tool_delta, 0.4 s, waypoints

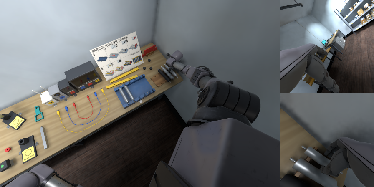R 307 874 610, -24 95 -18, 77 30 57, 37, tips 15 21 124, 23 72 125, 5 73 125, -11 40 66, -27 37 59. L -487 627 -348, 4 89 -45, 36 41 84, 96, tips 15 12 123, 26 -105 124, 5 -106 125, -16 -106 122, -40 -102 103. Base. Head -60 68. Camera 924, 0 93 37, 100 0 0

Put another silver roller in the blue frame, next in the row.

R500506519500500500500t500500500i500500500r500500500l500501499 L500500500t500500500
